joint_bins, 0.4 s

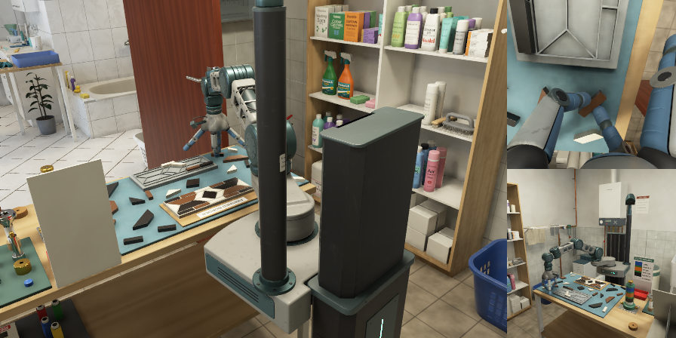R joints 31 -11 57 55 0 68 26, 687 -268 879, 0 0 -100, 69 -72 0, 12, tips 0 -15 158, 124 0 139, 0 16 159, -124 0 138. Torso joints 586. Base. Camera -563 653 1510, 68 -60 -42, -67 -74 -3

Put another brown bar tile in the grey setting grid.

128 128 127 128 128 129 128 0 128 126 127 124 128 131 128 128 127 130 128 130 128 128 128 128
